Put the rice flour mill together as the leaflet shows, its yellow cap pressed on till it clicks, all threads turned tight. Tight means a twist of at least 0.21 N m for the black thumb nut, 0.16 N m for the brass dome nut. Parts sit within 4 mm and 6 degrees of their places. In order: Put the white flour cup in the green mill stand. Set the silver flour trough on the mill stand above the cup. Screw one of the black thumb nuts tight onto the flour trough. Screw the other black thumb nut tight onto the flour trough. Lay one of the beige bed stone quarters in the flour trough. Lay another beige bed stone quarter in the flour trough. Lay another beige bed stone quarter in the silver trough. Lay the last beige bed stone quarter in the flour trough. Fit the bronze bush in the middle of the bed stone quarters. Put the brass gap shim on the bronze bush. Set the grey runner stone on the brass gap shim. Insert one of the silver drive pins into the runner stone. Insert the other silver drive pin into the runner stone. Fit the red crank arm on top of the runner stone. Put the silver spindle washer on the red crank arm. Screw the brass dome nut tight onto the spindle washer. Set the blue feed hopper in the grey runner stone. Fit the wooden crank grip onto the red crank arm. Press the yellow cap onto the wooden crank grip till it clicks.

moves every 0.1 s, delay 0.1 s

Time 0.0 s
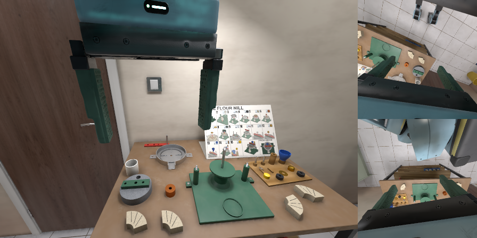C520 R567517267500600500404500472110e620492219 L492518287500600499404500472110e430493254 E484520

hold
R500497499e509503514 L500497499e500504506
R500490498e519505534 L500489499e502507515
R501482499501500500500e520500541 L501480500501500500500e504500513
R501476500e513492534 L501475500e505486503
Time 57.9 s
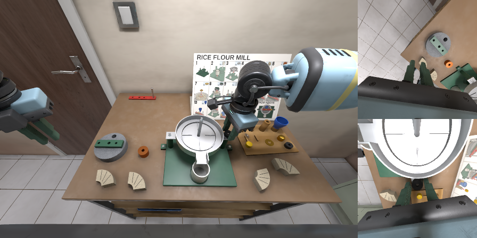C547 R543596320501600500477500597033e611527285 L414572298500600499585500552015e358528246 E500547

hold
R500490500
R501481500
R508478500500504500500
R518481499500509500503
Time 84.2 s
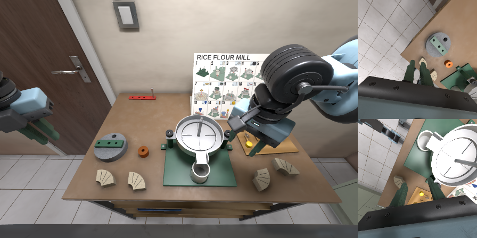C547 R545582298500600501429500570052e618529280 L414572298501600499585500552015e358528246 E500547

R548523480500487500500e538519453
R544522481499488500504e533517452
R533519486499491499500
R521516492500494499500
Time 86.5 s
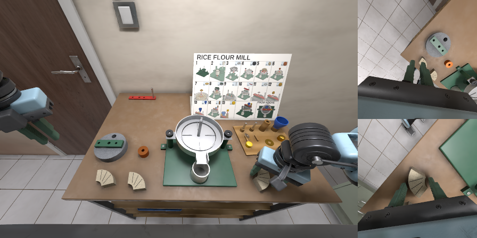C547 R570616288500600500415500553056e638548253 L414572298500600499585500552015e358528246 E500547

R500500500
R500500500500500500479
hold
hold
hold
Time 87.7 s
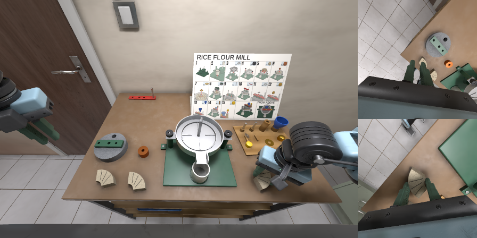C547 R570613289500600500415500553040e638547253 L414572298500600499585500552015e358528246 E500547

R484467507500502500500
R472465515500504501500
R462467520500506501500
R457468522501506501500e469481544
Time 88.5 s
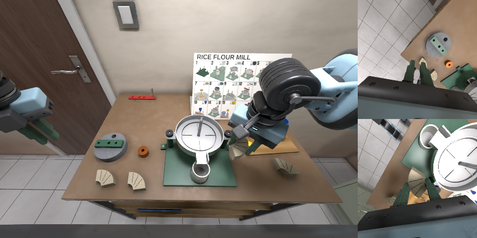C547 R541585302498600502423498564040e620533279 L414572298500600499585500552015e358528246 E500547

R461471520501506501500
R469480515501504501500
R480490510501502501500
R491499506
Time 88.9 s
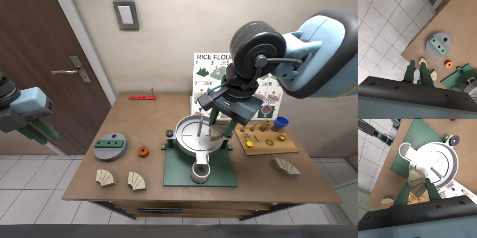C547 R526575310498600504428496569040e604526289 L414572298500600499585500552015e359528246 E500547

R497503502
R500504500
R500502500500501500500
R500500500
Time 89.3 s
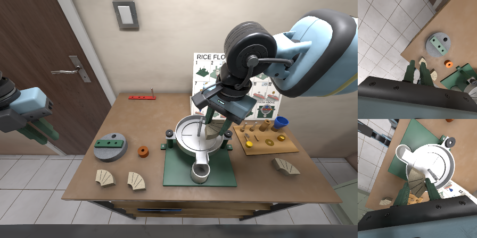C547 R525576311497600504429495570040e602526290 L414572298500600499585500552015e358528246 E500547

hold
hold
R500508501500499500500
R499517502
R498523504500499500500e499511503
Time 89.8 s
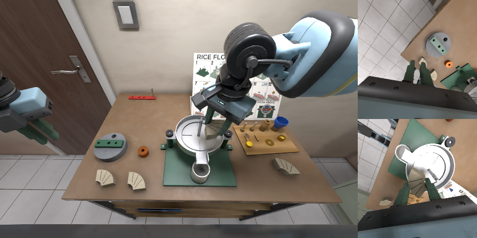C547 R525577311497600504429495570040e602527291 L414572298500600499585500552015e358528246 E500547

R498524504500499501500e499509502
R498523503
R499518503500499500500
R499513502
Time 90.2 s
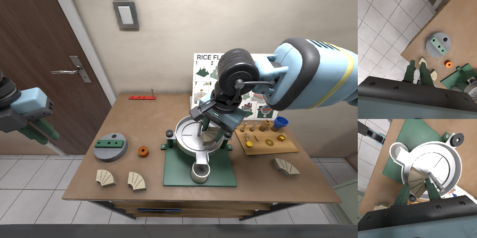C547 R524587313496600504428495569040e602532292 L414572298500600499585500552015e358528246 E500547

R499507501
hold
hold
hold
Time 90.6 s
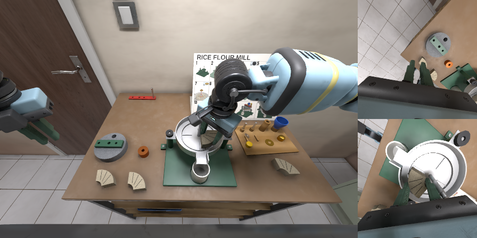C547 R523591313497600504427495569040e601534292 L414572298500600499585500552015e358528246 E500547

R500502500
R500504501
R500505500
R500505500
hold
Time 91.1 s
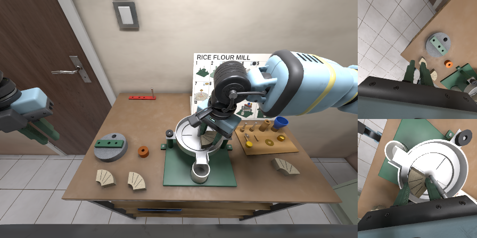C547 R523593313497600504427495569040e601535292 L414572298500600499585500552015e358528246 E500547

hold
hold
R500499500499499501500
R500495500
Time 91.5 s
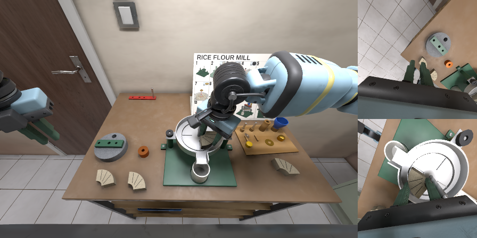C547 R523593313497600504427495569040e601535293 L414572298500600499585500552015e358528246 E500547

R500495500
hold
hold
R500499500
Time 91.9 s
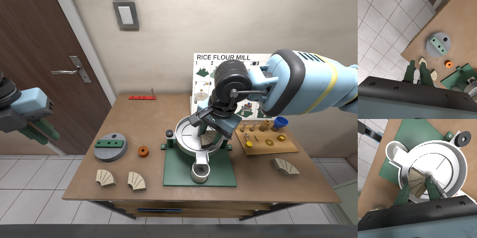C547 R523592313496600503427495568040e601535292 L414572298500600499585500552015e358528246 E500547

hold
R500501500
R500504500
R500505500
R500504500
R500503500
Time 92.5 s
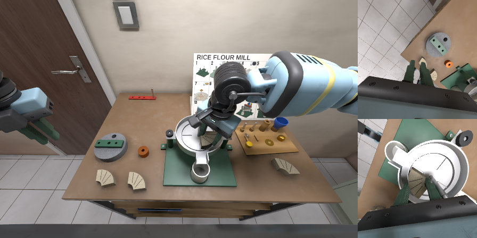C547 R523593313496600504427495568040e601535293 L414572298500600499585500552015e358528246 E500547

hold
R500503500
hold
R500502500499500501500
R500498500497499503500
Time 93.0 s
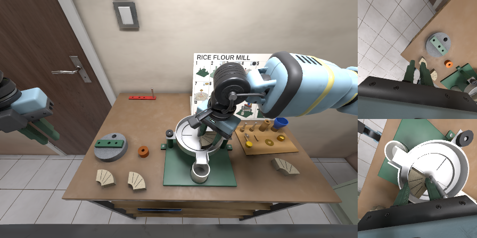C547 R523593313496600504427495568040e601535293 L414572298500600499585500552015e358528246 E500547

R500494500495499504500
R500494500
R500497499499500501500
hold
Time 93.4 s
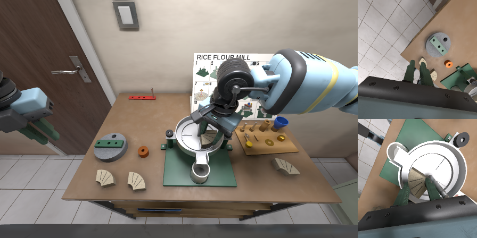C547 R523592313493600499427495568040e602536292 L414572298500600499585500552015e358528246 E500547

hold
R500502500
R500504500
R500505500
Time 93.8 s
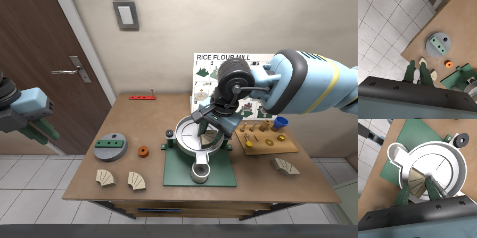C547 R523592313492600499427495568040e603536292 L414572298500600499585500552015e358528246 E500547

R500505500
hold
hold
R500500500500500500510
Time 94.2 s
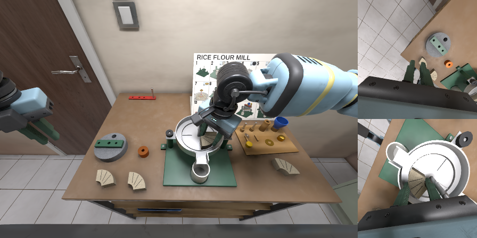C547 R523594313492600499427495568040e603537292 L414572298500600499585500552015e358528246 E500547

R500500500500500500504
hold
hold
hold
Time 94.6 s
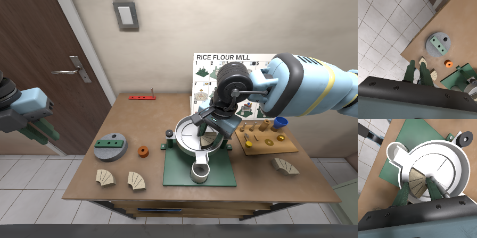C547 R523594313492600499427495568044e602537292 L414572298500600499585500552015e358528246 E500547

hold
hold
hold
R500491500
R501481499
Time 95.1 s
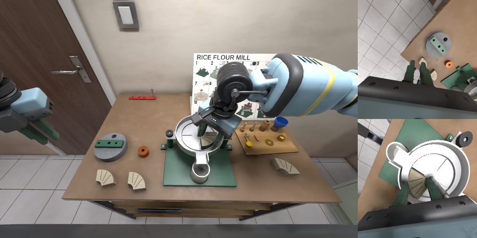C547 R523594313492600499427495568044e603537292 L414572298500600499585500552015e358528246 E500547

R503470497
R507466495500501500500e507480493
R519477494500510499500
R531494493499520499503
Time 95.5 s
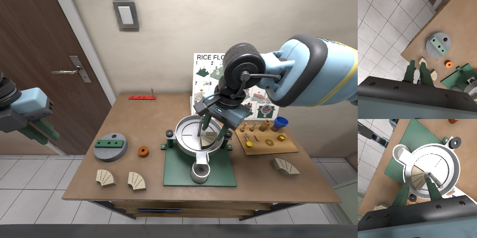C547 R525582312492600500427495568044e604531290 L414572298501600499585500552015e358528246 E500547

R542506491498528499500
R549510490499532499504
R552512490499534498500
R552512489498534498500e536505462
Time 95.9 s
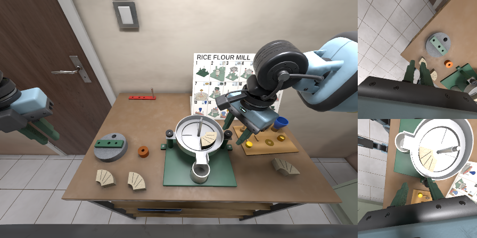C547 R542582308494600501458496591049e618532280 L414572298501600499585500552015e358528246 E500547

R551511489498534498500
R552511490499534498504
R553511490499534498500
R553511489499534498500
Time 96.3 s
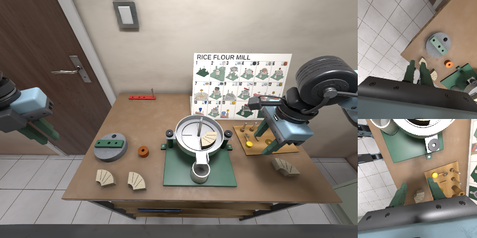C547 R565587304497600502508499600053e633535262 L414572298501600499585500552015e358528246 E500547

R551511489499534498500
R548511490499532499503
R538512492499525499500
R526511495499517499500
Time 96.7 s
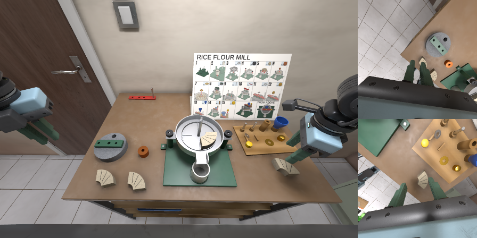C547 R587592300500600501556499583056e642540243 L414572298501600499585500552015e358528246 E500547

R513510498499508499500
R504507500
R500504500500500500500
hold
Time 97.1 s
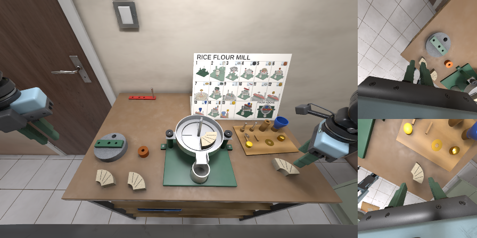C547 R594596298501600500568500573056e643542238 L414572298501600499585500552015e358528246 E500547

hold
hold
hold
R501510501
R502521501500500499500
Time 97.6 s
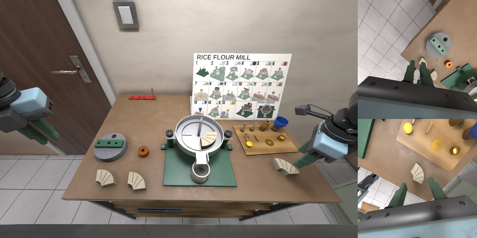C547 R594597298500600500568500573056e643542237 L414572298500600499585500552015e358528246 E500547

R502528501
R500530500
R500529500
R500524500
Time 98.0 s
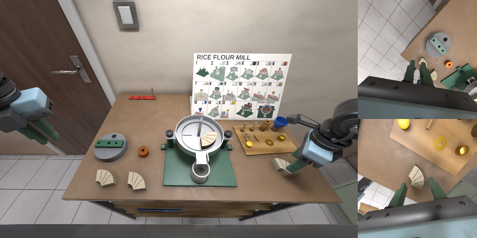C547 R595608298501600500568499573056e643544238 L414572298500600499585500552015e358528246 E500547

R500517500
R500510500
R500504500
hold
